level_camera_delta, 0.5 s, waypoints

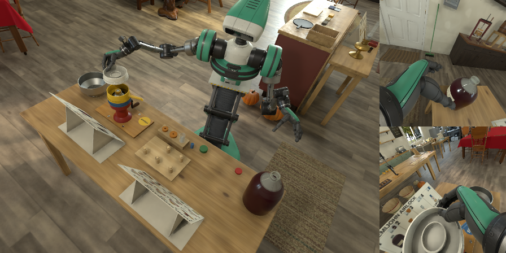R -411 818 1136, -28 64 -72, -92 4 39, 0, tips 14 40 124, 24 51 124, 5 52 125, -10 43 56, -22 42 51. L 555 839 737, -38 59 -71, -88 0 47, 96, tips 15 12 123, 21 -106 124, 4 -106 125, -13 -107 122, -28 -104 102. Base. Camera 1182, 7 74 67, 100 -9 0

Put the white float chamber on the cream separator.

R499508495501500500500t506531485i496489494m499484490r500500500l500500500 L499503495501500500500 B500500500
